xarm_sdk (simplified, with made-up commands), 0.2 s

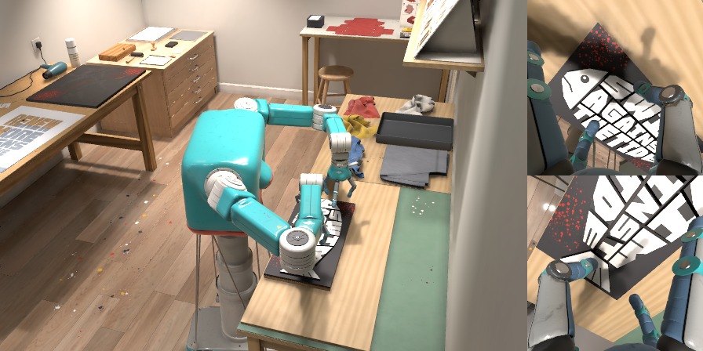R 298 -223 137, 0 0 -100, 95 -32 0, 59, tips 0 -37 123, 96 0 109, 0 36 123, -96 0 109. L 404 39 137, 1 0 -100, 97 -24 1, 64, tips 0 38 123, 96 0 108, 0 -39 123, -95 0 110. Base. Camera 271 -1515 1212, -8 84 -54, 100 6 -4
right.set_servo_cartesian([297.7, -222.9, 136.8, -179.8, 0.0, 71.6])
right.set_gripper_position(397)
right.move_thumb(0.0, -36.5, 122.9)
right.move_index(95.7, 0.0, 109.1)
right.move_middle(0.0, 35.8, 123.3)
right.move_ring(-96.1, 0.0, 108.6)
left.set_servo_cartesian([403.8, 39.4, 137.5, 179.6, -0.2, 76.2])
left.set_gripper_position(431)
left.move_thumb(0.0, 38.4, 123.5)
left.move_index(96.0, 0.0, 108.4)
left.move_middle(0.0, -38.9, 123.1)
left.move_ring(-94.8, 0.0, 109.9)
base.move(0.0, 0.0, 0.0)

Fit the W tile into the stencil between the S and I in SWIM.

finish()
